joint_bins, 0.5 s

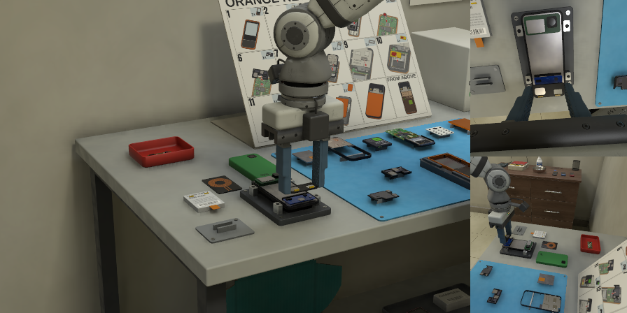R joints -1 5 125 0 50 38, 439 9 57, 0 0 -100, -60 -80 0, 47. Torso joints 327. Camera 48 1010 490, 42 -84 -34, -90 -44 -1

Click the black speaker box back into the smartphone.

129 132 128 128 123 127 85 128
